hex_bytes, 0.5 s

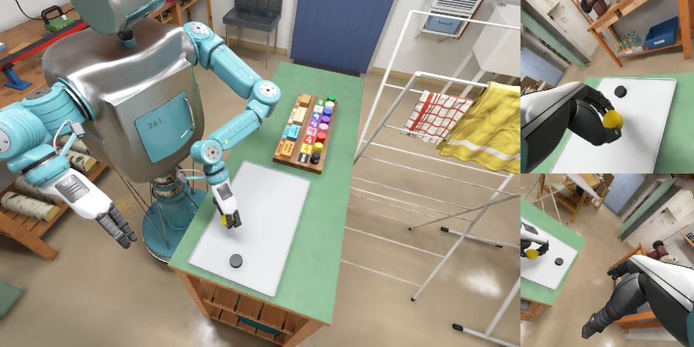R -281 490 254, 0 100 0, 81 0 -58, 96, tips 15 -12 123, 21 106 124, 4 106 125. L -70 717 396, 0 100 0, -62 0 79, 31, tips 15 -23 124, 25 -69 125, 7 -69 125. Base. Camera 797, 3 78 63, 100 -4 0

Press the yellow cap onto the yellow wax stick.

8008008008008008000008008008008008008008008008002A98AD6E7819807767D6880B7A47C97F98347E67FE8337EB800800800
